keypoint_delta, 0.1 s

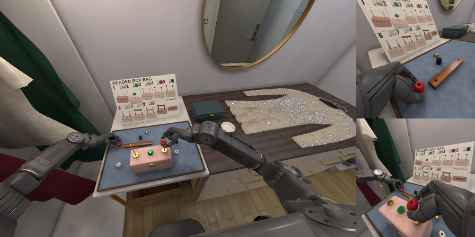R -61 444 294, -70 64 -33, -43 0 90, 13, tips 12 21 104, 13 56 105, 6 38 53, -9 36 47, -18 35 43. L -352 600 389, 56 82 -10, -17 0 -99, 15, tips 13 -19 105, 12 -57 106, 6 -36 62, -8 -34 56, -18 -33 50. Base. Camera 1463, 0 71 71, 100 0 0

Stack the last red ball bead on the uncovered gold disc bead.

R500530500495500511506500489t502511497i501489497m500500500r500500500l500500500 L500500500503500515498500485t500497500i500505499m500499499r500500500l500500500 B500500500
